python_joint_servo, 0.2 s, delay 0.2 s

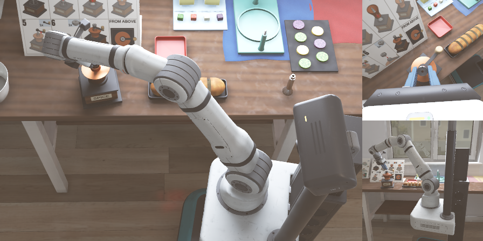R joints 16 31 77 -32 78 -76, 596 -273 205, -19 -49 -85, -93 37 0, 26. Torso joints 355. Base. Camera 185 652 1533, 6 -49 -87, -99 -16 2
arm.servo_j([0.278, 0.538, 1.335, -0.559, 1.364, -1.326])
arm.gripper.move(0.026)
torso.move(0.355)
base.move(0.000, 0.000, 0.000)

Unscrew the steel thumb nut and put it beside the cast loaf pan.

arm.servo_j([0.382, 0.515, 1.268, -0.250, 1.367, -1.525])
arm.gripper.move(0.000)
